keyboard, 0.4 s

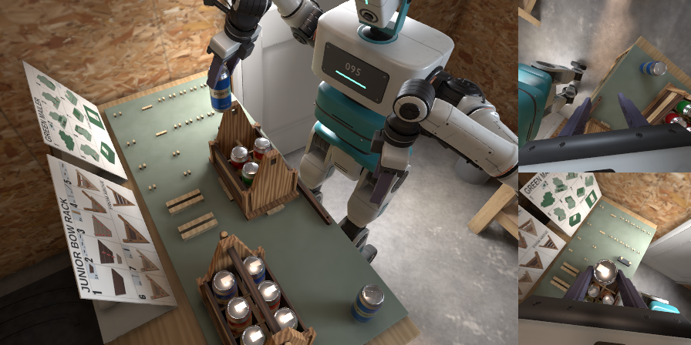R -100 587 789, -32 91 25, 61 0 79, 56. L 280 691 512, 0 100 0, -28 0 -96, 64. Base. Camera 967, 0 78 62, 100 0 0

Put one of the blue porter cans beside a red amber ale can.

R> d12 f88 s9 e2 x6 L> x1
